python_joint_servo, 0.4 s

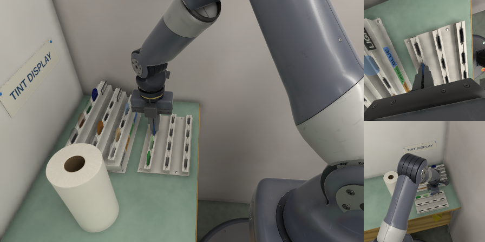R joints 42 55 85 0 41 -131, 413 -316 34, -1 0 -100, -100 1 1, 3. Torso joints 486. Base. Camera 317 182 563, 2 -71 -71, -100 -6 3
arm.servo_j([0.731, 0.957, 1.481, 0.000, 0.709, -2.288])
arm.gripper.move(0.003)
torso.move(0.486)
base.move(0.000, 0.000, 0.000)

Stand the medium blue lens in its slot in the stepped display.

arm.servo_j([0.731, 0.944, 1.484, -0.001, 0.721, -2.287])
arm.gripper.move(0.000)
